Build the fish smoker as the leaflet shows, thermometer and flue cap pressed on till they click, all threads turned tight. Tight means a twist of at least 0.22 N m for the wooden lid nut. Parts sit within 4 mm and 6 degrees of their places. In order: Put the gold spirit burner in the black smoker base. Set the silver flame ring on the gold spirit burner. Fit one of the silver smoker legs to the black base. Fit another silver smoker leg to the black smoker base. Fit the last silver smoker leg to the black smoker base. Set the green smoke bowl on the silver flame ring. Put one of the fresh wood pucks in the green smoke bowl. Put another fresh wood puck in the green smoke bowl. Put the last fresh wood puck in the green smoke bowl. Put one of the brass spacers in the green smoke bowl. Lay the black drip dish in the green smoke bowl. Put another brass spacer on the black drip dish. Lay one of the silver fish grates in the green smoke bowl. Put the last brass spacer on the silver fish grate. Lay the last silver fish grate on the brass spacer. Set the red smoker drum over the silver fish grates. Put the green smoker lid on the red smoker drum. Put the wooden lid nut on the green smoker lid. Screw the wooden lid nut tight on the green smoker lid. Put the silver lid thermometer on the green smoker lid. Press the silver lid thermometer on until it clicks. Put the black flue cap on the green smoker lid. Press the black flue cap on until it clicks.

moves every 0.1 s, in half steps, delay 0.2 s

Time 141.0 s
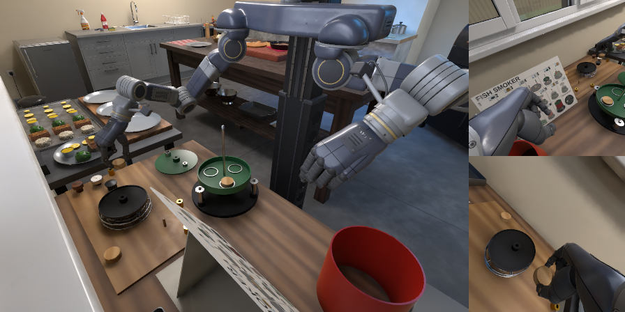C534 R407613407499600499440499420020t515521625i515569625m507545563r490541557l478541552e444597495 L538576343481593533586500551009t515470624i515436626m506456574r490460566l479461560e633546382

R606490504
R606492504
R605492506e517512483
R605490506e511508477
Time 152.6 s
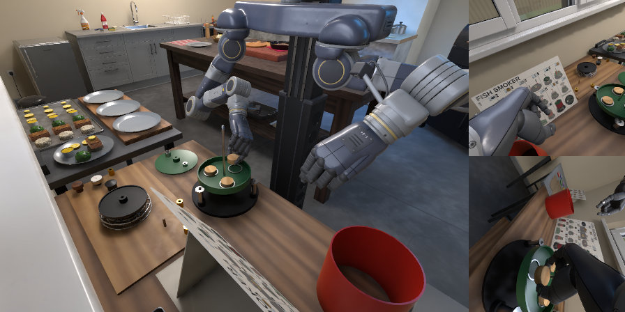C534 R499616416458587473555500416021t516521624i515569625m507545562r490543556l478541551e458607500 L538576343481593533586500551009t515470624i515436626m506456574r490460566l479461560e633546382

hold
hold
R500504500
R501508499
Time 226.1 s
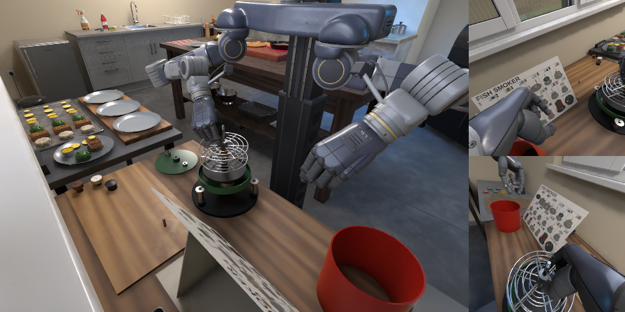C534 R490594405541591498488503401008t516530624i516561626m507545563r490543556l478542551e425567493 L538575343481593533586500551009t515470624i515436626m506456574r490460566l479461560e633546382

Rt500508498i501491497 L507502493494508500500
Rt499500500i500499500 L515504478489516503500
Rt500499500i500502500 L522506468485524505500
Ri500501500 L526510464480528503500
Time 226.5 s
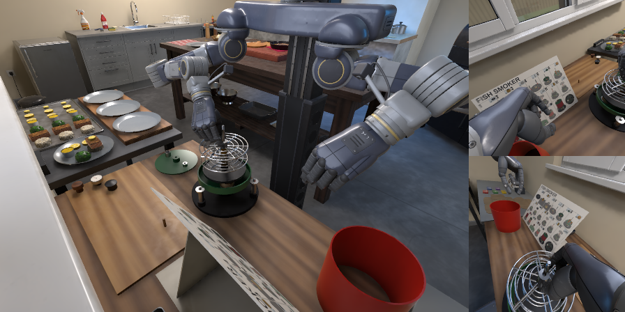C534 R490594405541591498488503401009t515529624i515561626m507545563r490543556l478542551e425567493 L539576342482593531588501547009t515470624i515436626m506456574r490460566l479461560e633547382

Rt501499500i500501500 L527510463479530505500e488520486
R499496504t501500500 L527510460479530505500i500499499e488518486
R494482506t500492500i500510500m500500502r500498502l500499502 L527510460479530505500e487520485
R489466506t500497500i500505500r500498504l501498503 L529510461479530505500t500501500e485518483
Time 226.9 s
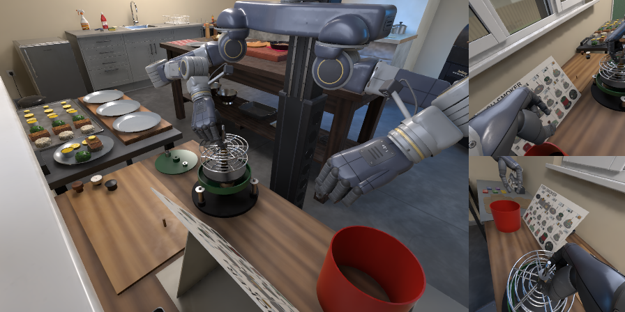C534 R490594405541591498488503401012t515527625i516563626m507545563r490543556l478542551e425567493 L545578332484596521596511526009t515470624i515436626m506456574r490460566l479461560e631553379

R473446508t500494500i500507500m500499507r500499503l501497504 L529510461477530503500e484510479
R461426507499498501500t500499500i500502500m500498508r500499506l501498503 L529510461477530503500e484508479
R468410505497494506500i500502500m500499507l501498503 L529510464479530505500e482508478
R489406500497488511500r500499504l500500502 L527512465479530505500t500501500e482504478
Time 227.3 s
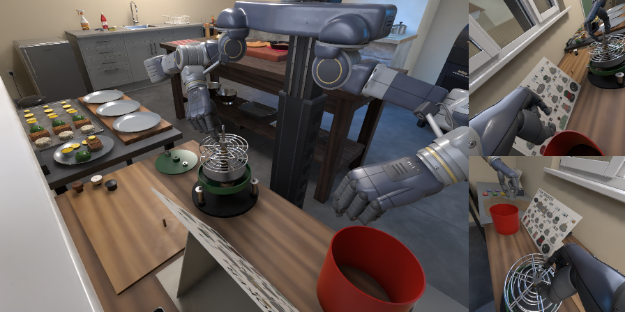C534 R485584406540591498488503401021t516522625i515571626m507544568r490541559l479539555e424563494 L551581322483598508599516502010t515471624i516436625m506456574r490460566l479461560e627557376

R528432477496484516500m500501502l500500502 L530514465479530505500
R565464452495480520500t500501500i500499500r500500502e506436401 L533516468477530503500i499499500
R581496439495480520500l500500502e519448391 L535518472477530503500
R583516436495482517500e531468389 L536520476479530505500t500501500
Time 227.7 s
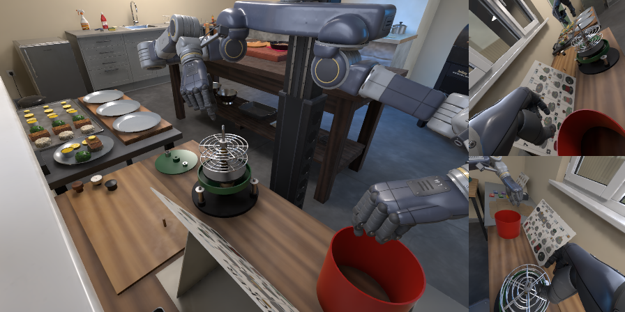C534 R486568403531595499498499400021t516521625i515572626m507543574r490540564l479539558e421550488 L557584313480598497595519476011t515472624i516436625m506456574r490460566l479461560e624558372

R583524439493484516500e541482393 L538522481479530505500
R582524440493484516500t499501500i499499500e553480398 L536522485477530503500i500499500
R582526440495484514500e561484404 L539524491477532503500
R582526437493486516500t500501500i500498500e568492408 L542526493479532505500
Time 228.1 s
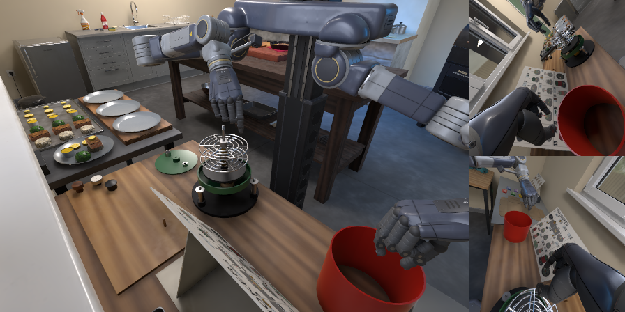C534 R504571388518598499513497401020t516522625i516571626m507544574r490540566l478539559e428541463 L565589307474596486586516452012t515473624i515435625m507456574r490460566l479461560e621559369

R582526437493486516500t500501500e572494416 L542528496479530505500
R582528440493484516500t500501500e577494425 L542534499480530503500t500501500i500499500
R582528440493484516500t500501500e586498430 L544534500480530503500
R581528439493484516500t500501500e590504437 L541530500477528503500
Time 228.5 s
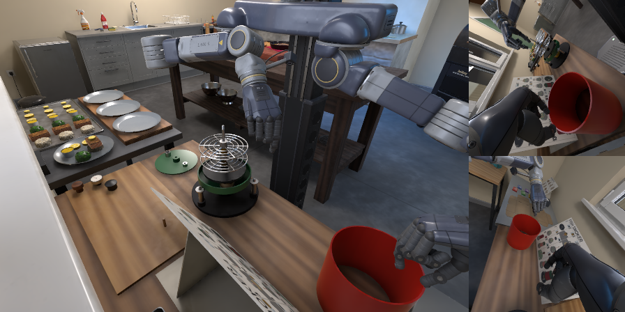C534 R522577373506600497525496403018t515523625i515570626m507544574r490540566l478539559e442537442 L574596305466592478571510431012t515473624i515434625m507456574r490460566l479461560e620560368

R576532437493484516500t500501500e593504445 L534524502483524503500
R575538439493484516500t500501500i500499500 L526516502487518502500
R571544437493484516500t500501500 L511506503
R565554438495484517500t500501500i500498500 L503500503
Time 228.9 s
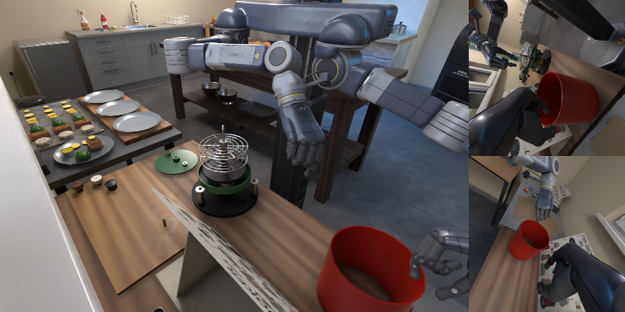C534 R539583358494600494538496407017t515524625i515569626m507544574r490540566l478539559e462537428 L582602304459587474556501417014t515474624i515434625m507456574r490460566l479461560e620561368

R559562438495484517500t500501500e604526478
R551564441493484516500t500501500
R540552452495488511500
R526542467495492509500
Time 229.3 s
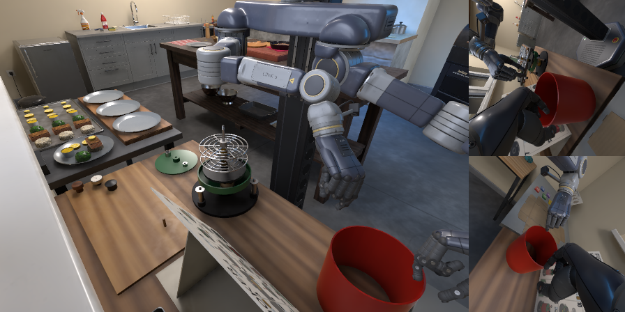C534 R554595343483598489549499413015t515525625i515568626m507544574r490540566l478539559e484542421 L583603304458587473554500416014t515474624i515434625m507456574r490460566l479461560e620561368

R512524484
R500508497499498501500
hold
hold
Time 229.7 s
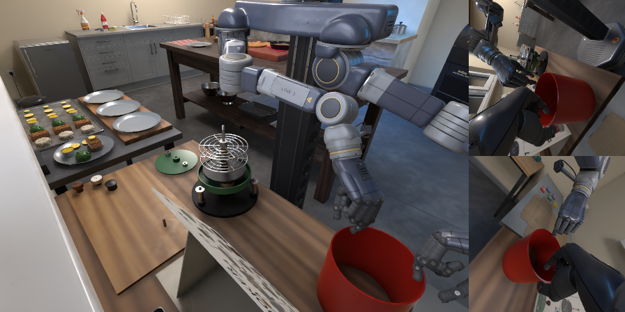C534 R559601336478597486554500416015t515526625i515567626m507544574r490540566l478539559e499546420 L583603304458587473554500416014t515474624i515434625m507456574r490460566l479461560e620561368

hold
hold
R494520503t500501500i500499500 L491514497t500497500i500502500
R492536503t500503500i500497500 L484530493t501488498i501510498m500501498r500500498l500500498
R492534500t500509498i501490497 L484528493500502500500t500498500i500501500m500501500r500501500l500500499
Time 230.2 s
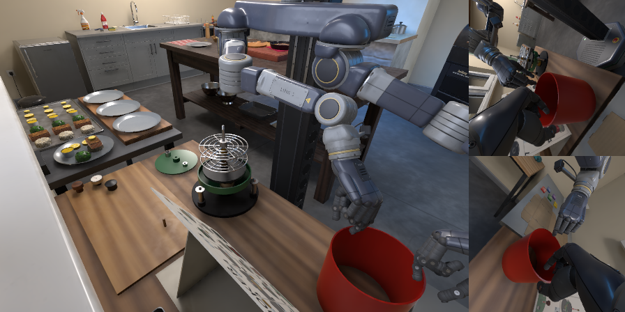C534 R559602336478597486554500416015t515526625i515567626m507544574r490540566l478539559e499547420 L583603304458587473554500416014t515474624i515434625m507456574r490460566l479461560e620561368

R493522499t500504500i500496500 L489518497t501490497i501509497m500500499r500500498l500500498
R496516502t500506498i500493498 L493514499t500502501i500498501m500500502r500500501l500500501
R497514503t501515495i502484495m500500497r500500498l501501498 L494512500t500495499i500504499m499500500r500499500l501500500
Rt500499501i500502501m499500500r500500501l500501500 L496506502t501485495i502514495m500500498r500499498l501500499
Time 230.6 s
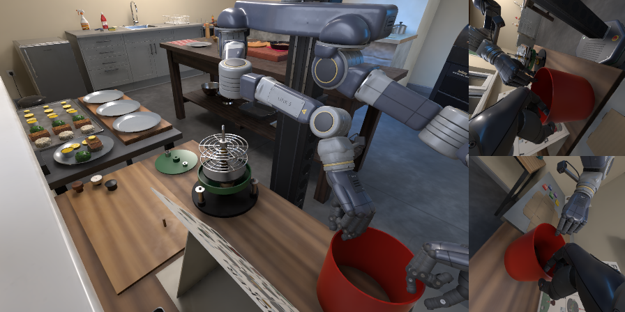C534 R557609336478597486554500416005t515532624i516560625m507544574r490540566l478539559e499550421 L580609302458587473554500416003t515466623i516439624m507457573r490460565l478461558e617563366

R499502504i499508502l500500501 Lt500499500i500500501m500499500r500500501l500500501
R499500504t499491503i498510503m500500502 Lt501492498i501507498m500500499r500500499l500500499
Rt500502501i500498501 Lt500504502i499496502m500500502r500500502l500500501
Rt500506500 Lt501490496i502510496m500500499r500500499l500500499
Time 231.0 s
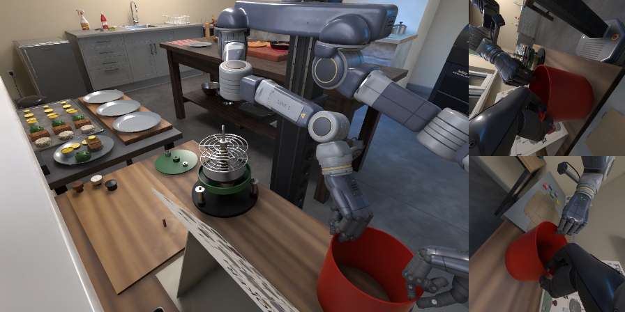C534 R557611335478597486554500416002t515534624i516559625m506544573r490540566l479539559e499552421 L579611301458587473554500416000t516459622i517445623m506457572r490459564l479461558e616564366

Rt500508499i501492499 Lt502478490i504521490m500500497r500500497l501500497
Rt500507499i501492499 Lt503474487i505525487r500500497l501499497
Rt500505500 Li505524487m500500497r500500497
Rt500502500i500498500 Lt503474487i505525487m500500497r500500497l500500498
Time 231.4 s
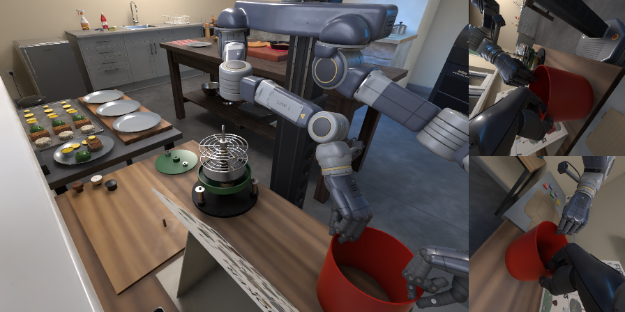C534 R557611335478597486554500416000t515537625i516557626m506544574r490540566l479539560e499552421 L579611301458587473554500416000t516458622i517446623m506456572r490459564l479461557e616564366

Rt501511496i502487495m500500499r500500498l500500499 Lm500500497l500500498
Rt503523488i505475487m500500497r500500497l501500497 Li505525486m500500497r500500497l500500498
Rt504532482i507467480
Rm500500497r500500497l501501497 Lm500500497r500499497l500499498
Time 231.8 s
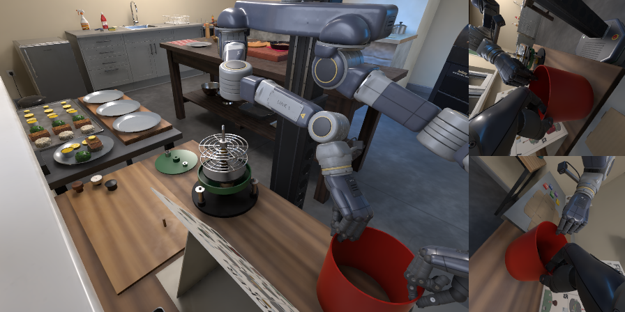C534 R557611335478597486554500416000t515540625i516554626m506544574r490540566l478539559e499552421 L579611301458587473554500416000t516457622i517447623m506456568r490460560l479460554e616564366

Rt504532483m500500497r500500497
Rm500500497l500500498
Rm500500497r499500497l500500498 Lm500499498r500499499l500499499
hold
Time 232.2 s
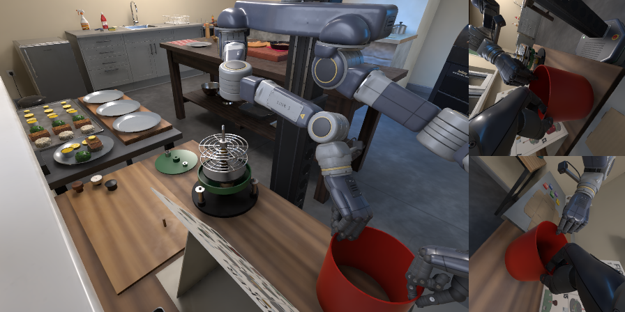C534 R557611335478597486554500416000t516541624i517552625m506544570r491540562l479540556e499552421 L579611301458587473554500416000t516457622i517446623m507456564r490459557l478459552e616564366

Rm500500497r500501497l500501498
hold
Rm500500497r500501498l500501498
hold
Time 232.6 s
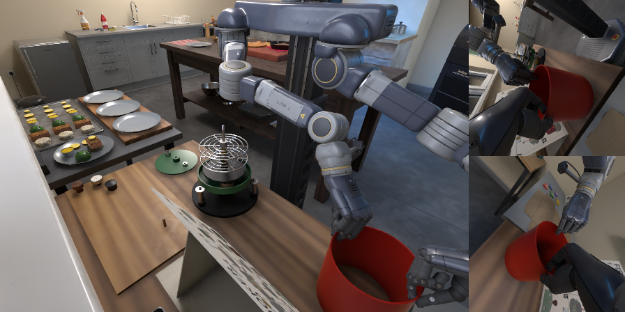C534 R557611335478597486554500416000t516541624i517552625m506544567r490540559l479540553e499552421 L579611301458587473554500416000t516457622i517446624m507455563r490458556l478458551e616564366

R499496504
Rm500501498r500501499l500501499
hold
hold
hold
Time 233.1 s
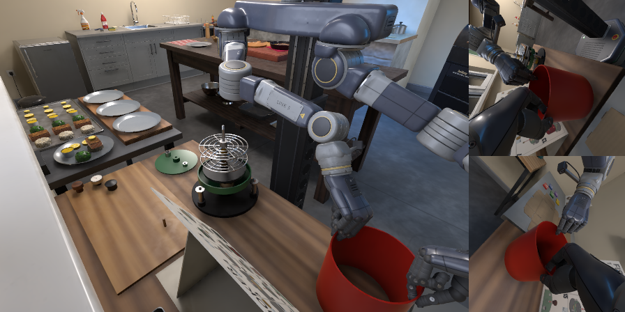C534 R557611335478597486554500416000t516541624i517552625m507545563r490542557l478542551e499552421 L579611301458587473554500416000t516457622i517446624m507455563r490458556l478458551e616564366

Le493508496
hold
R500494506 L500494503e489512495
R500480506 L500480503
R496462507 L496462507
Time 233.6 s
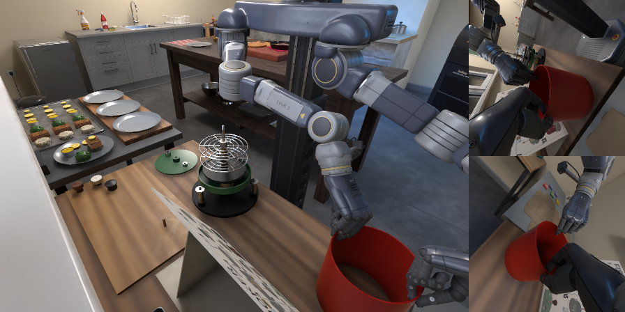C534 R557611335478597486554500416000t516541624i517552625m507545562r490542556l478542551e499552421 L579611301458587473554500416000t516457622i517446624m507455563r490458556l478458551e615565366

R489438517e477464495 L488438516
R479420527e459452497 L481420526
R474410533 L475410532
R474408533500500500500 L474410533
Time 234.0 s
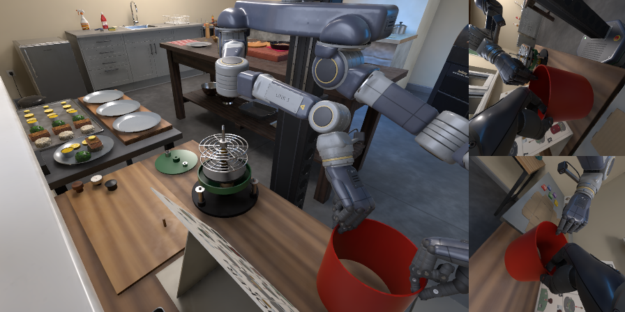C534 R556603336478597486554500416000t516541624i517552625m507545562r490542556l478542551e495547420 L578603302458587473554500416000t516457622i517446624m507455563r490458556l478458551e616565366

R474412533 L474410530
R474412533e469452506 L474410530
R474412533e471452511 L475410532e508466497
R475412535e473456511 L474410533e511456497
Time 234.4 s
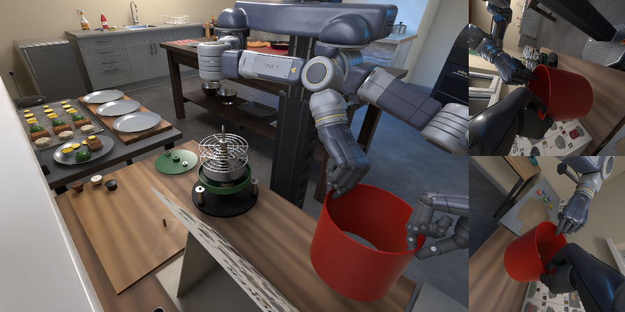C534 R550584343479597485554499416000t516541624i517552625m507545562r490542556l478542551e484537421 L573584309458587473554500416000t516457622i517446624m507455563r490458556l478458551e619562368

R474410536e476458513 L474410533e506456497
R471412536e478458515 L471410533e503454494
R468416539e475460518 L468414536e498456493
R464422543e472476515 L464420540e498464493
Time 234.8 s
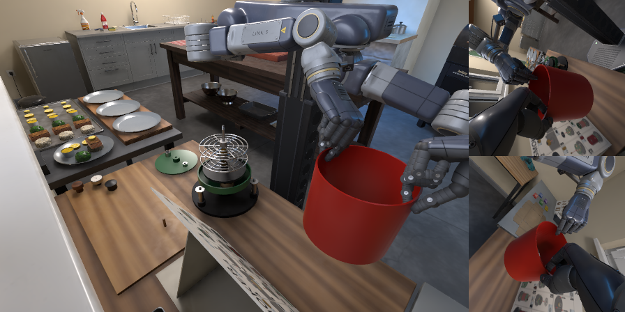C534 R544564350479597485554499416000t516541624i517552625m507545562r490542556l478542551e477527424 L567565316458587473554500416000t516457622i517446624m507455563r490458556l478458551e621554368

R459430552e462488516 L456430549e498470496
R449442559 L449440556e498474496
R444456565 L445454564t504475486r499499499
R441470571e436490536 L439466569e499492499
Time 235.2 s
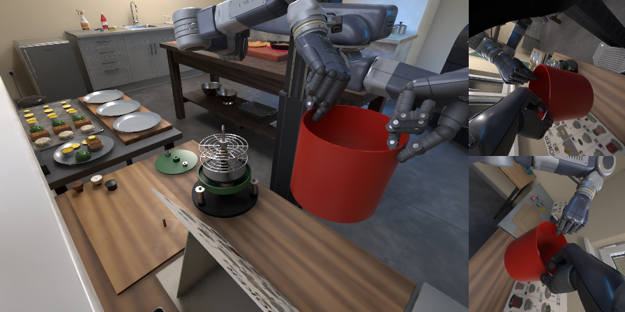C534 R536548359478597485554499416000t516542624i517552625m507545562r490542556l478542551e469521428 L559548325458587473554499416000t516457622i517446624m507455563r490458556l478458551e622545367

R438480574e430492541 L438480571e501496499
R437492575e432500546 L437492572e499500499
R438500574e435510548 L437498572e496500496
R438500574e438514551 L435498571e491496492
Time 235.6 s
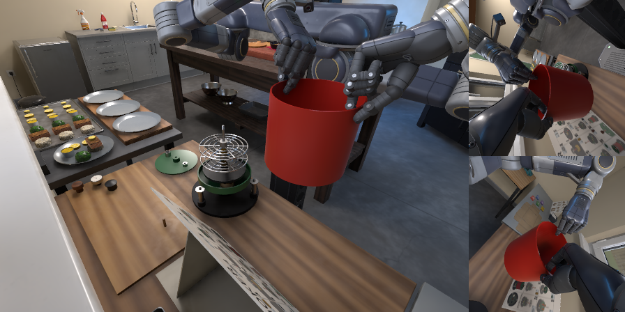C534 R523540374478596485554499416000t516542623i517552625m507545562r490542556l478542551e454518437 L546540339459587473554499416000t516457622i517446624m507455563r490457556l478458551e622542367

R438500574e439518555 L435498571e488490486
R435500574e443518559 L437498572e484486485
R437500575e446520562 L435498574e481480485
R437500575e451524566 L435498574e477474478
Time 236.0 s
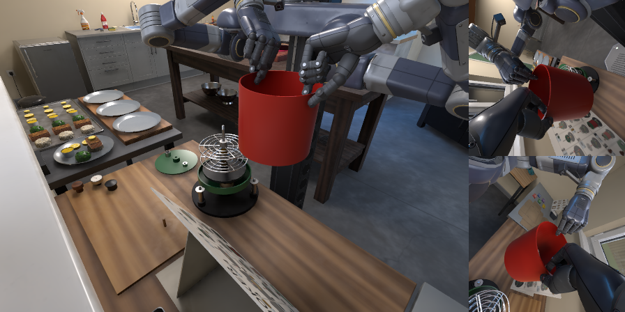C534 R509541390478596485554499416000t516542623i517552625m507545562r490542556l478542551e440521449 L532540355459587473554499416000t516457622i517446624m507455563r490457556l478458551e620541365

R438500574e455524573 L437498572e471466475
R438500574e458522582 L435498571e467462474
R437498575e462528583 L435500571
R438502571e471540577 L437502569e435478458
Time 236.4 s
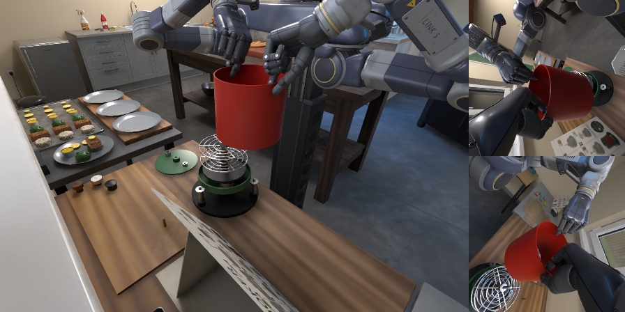C534 R495541406478596485554499416000t516542623i517552625m507545562r490542556l478542551e429527464 L518541371459587473554499416000t516457622i517446624m507455563r490457556l478458551e615534361

R448518561e478550567 L446516559e427508452
R462534546 L460532545e447518466
R481550523 L479550522e483524486
R497558509 L496558507e506534497
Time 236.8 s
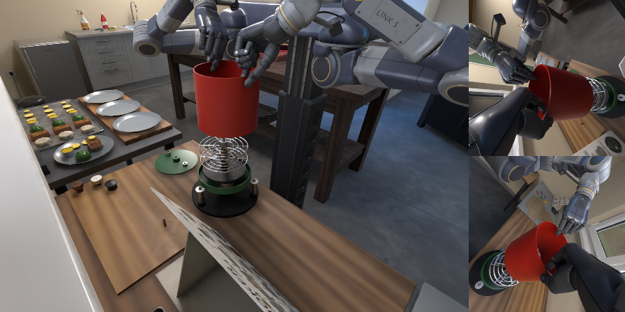C534 R482543421478596485554499416000t516542623i517552625m507545562r490542556l478542551e422535482 L504543386459587473554499416000t516457622i517446624m507455563r490457556l478458551e602529353

R504550501 L503550500e513532501
R504534501501500501500 L501534499
R501516501 L500516500
hold
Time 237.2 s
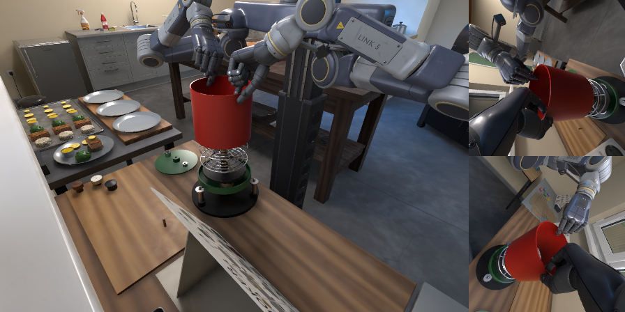C534 R479555423478597486554500416000t516542623i517552625m507545562r490542556l478542551e421546488 L502555389458587473554500416000t516457622i517446624m507455563r490457556l478458551e601535352

R500498503
hold
R503500503 L501500501
R504506501 L503506500
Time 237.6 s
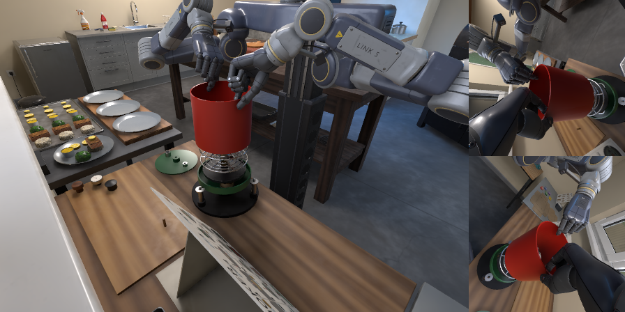C534 R479557423478597486554500416000t516542623i517552625m507545562r490542556l478542551e421548488 L502557389458587473554500416000t516457622i517446624m507455563r490457556l478458551e602537352

R503516500 L503514500
R503528500 L503526500
R501538501499500501500 L503538500
R501544501 L503544503
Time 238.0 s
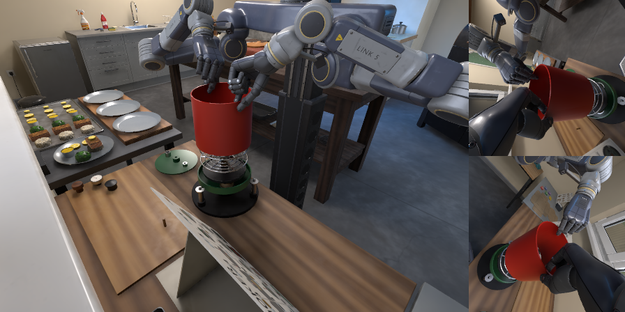C534 R480559423478597486554500416000t516542624i517552625m507545562r490542556l478542551e421549489 L502559388458587473554500416000t516457622i517446624m507455563r490457556l478458551e602538352

R502548504 L503548503
R502552504 L503550503497500500500e512518508
R501552501 L501550501e512514508
R500550503 L501550501e510524507
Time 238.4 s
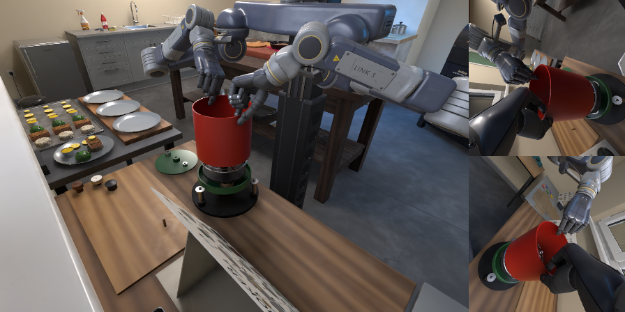C534 R480569423478596486554500416000t516542623i517552625m507545562r490542556l478542551e422558492 L502569388458587473554500416000t516457622i517446624m507455563r490457556l478458551e604545353

R500548503 L501548501e507528507
R500538503 L503538503e509520505
R503526503 L503524503
L503510503t504476488i505526485
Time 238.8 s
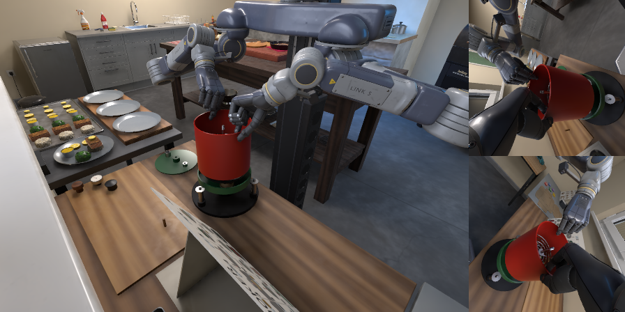C534 R480581423478596486554500416000t516542624i517552625m507545562r490542556l478542551e425567497 L502581388458586472554499416000t516457622i517446624m507455563r490457556l478458551e606550355

hold
R500498503 L500498503
hold
R500500503 Lt504475486
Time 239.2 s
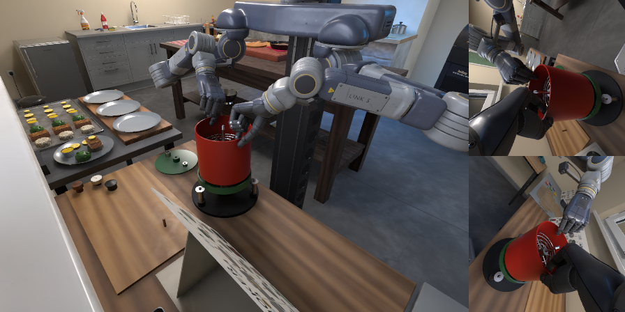C534 R480585423478596485554500416000t516542624i517552625m507545562r490542556l478542551e426570498 L502584388458586472554499416000t516457622i517446623m507455563r490457556l478458551e607552355

R500504503 L501502501
R500508503 L500508503
R502508504 L500510503
R502508504 L501508501
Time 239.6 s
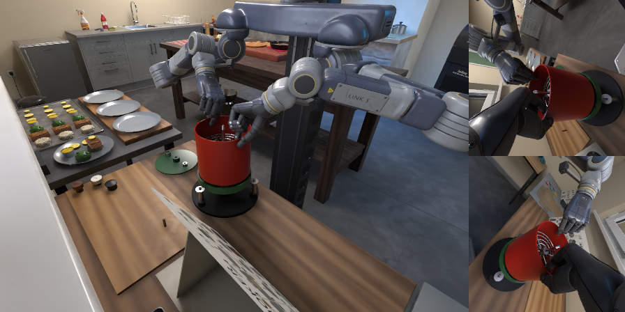C534 R479585423478596485554500416000t516542624i517552625m507545562r490542556l478542551e426571499 L502585388458586472554499416000t516457622i517446623m507455563r490457556l478458551e607552355

R501510501 L503508503
R501510501 L503508503
R500508503 L501508501
R500508503 L500508503
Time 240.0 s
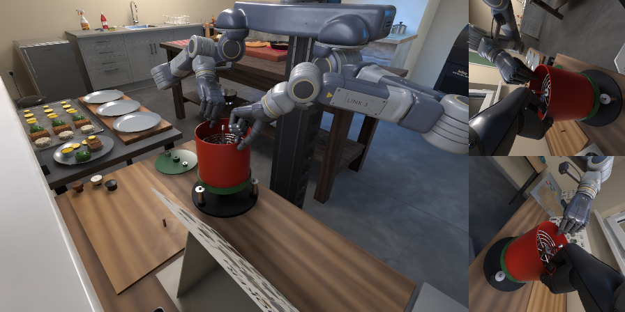C534 R479588423478596485554500416000t516542624i517552625m507545562r490542556l478542551e427573500 L502587388458586472554499416000t516457622i517446623m507455563r490457556l478458551e607553356

R502508504 L500508503
R503508503 L501508501
R501508501 L501508501
R501508501 L501508501
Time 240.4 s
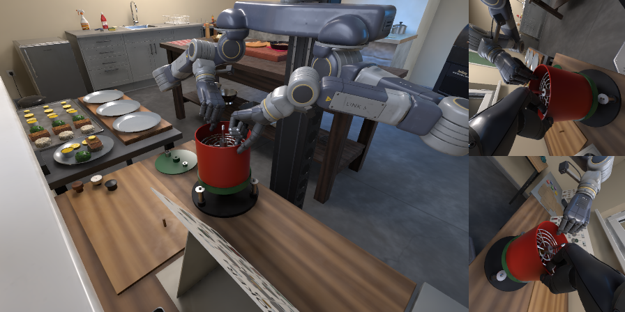C534 R479590423478596486554500416000t516542624i517552625m507545562r490542556l478542551e428574502 L502589388458586472554499416000t516457622i517446623m507455563r490457556l478458551e607555356

R502508504 L503506503
hold
hold
hold
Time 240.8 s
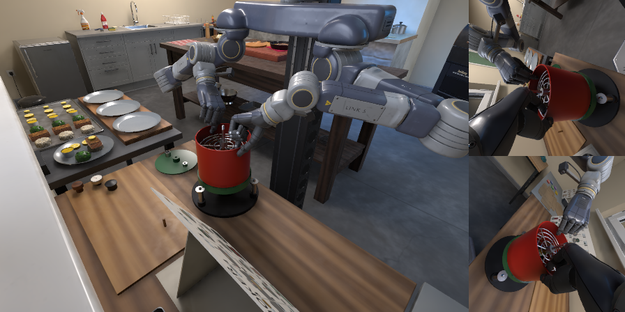C534 R480592423478596485554500416000t516542623i517552625m507545562r490542556l478542551e429576503 L502591388458586472554499416000t516457622i517446623m507455563r490457556l478458551e608556356

L499500501
hold
hold
R501498501 L501500501
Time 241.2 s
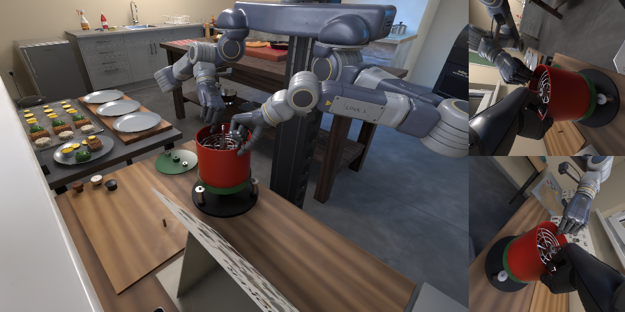C534 R480592423478596485554500416000t516542623i517552625m507545562r490542556l478542551e429576503 L502591388458586472554499416000t516457622i517446623m507455563r490457556l478458551e608556356

hold
hold
hold
hold
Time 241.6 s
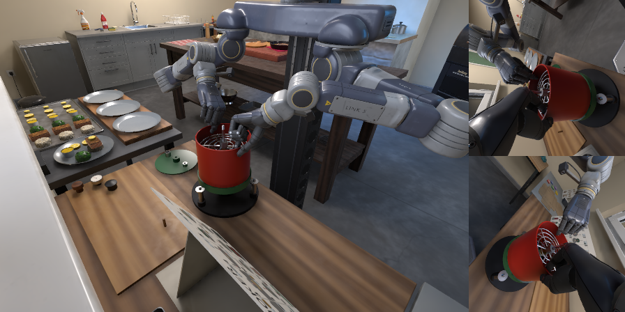C534 R480592423478596485554500416000t516542624i517552625m507545562r490542556l478542551e429576502 L502591388458586472554499416000t516457622i517446623m507455563r490457556l478458551e608556356

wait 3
Rt503525487i505474486r499501499
Rt501509496i502490496r500501500
Rt500498500i500502500r500499500
Rt500497500i500503500r500499500
Rt500499500i500501500
Rt500499500i499501500
Rt500498500i499503500
hold
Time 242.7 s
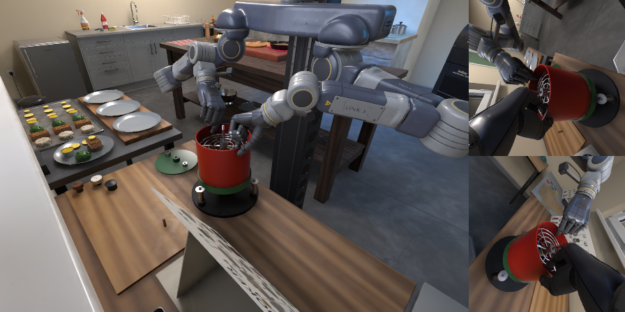C534 R480592423478596486554500416000t516538624i517555625m507545562r490542556l478542551e429576502 L502591388458586472554499416000t516457622i517446623m507455563r490457556l478458551e608556356

Rt500497500i500505500m500500502r500500502l500499501
Rt500496500m500497504r500499503l501497503
R500500503499500499500t499495500i499505500m500500505r500499507l500499504
R504488504t500495501i499505501m500498506l500499503
